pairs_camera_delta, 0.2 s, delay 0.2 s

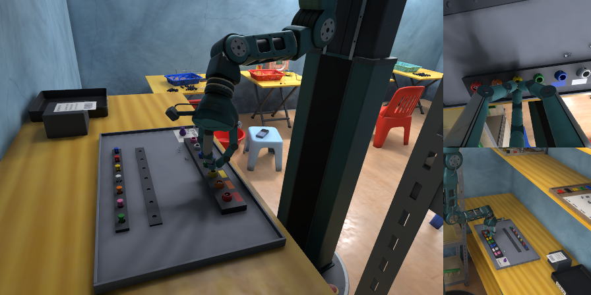R -18 33 659, -5 89 46, 32 -42 85, 4, tips 0 -10 152, 9 5 152, -9 5 152. Base. Camera 394, 5 -89 -46

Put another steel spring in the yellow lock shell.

position x=-1 y=+6 z=+3 grip=-4 thumb thumb_x=+0 thumb_y=+2 thumb_z=-1 index index_x=-4 index_y=-2 index_z=-2 middle middle_x=+4 middle_y=-2 middle_z=-2 | base forward=+0 left=+0 turn_left=+0.0
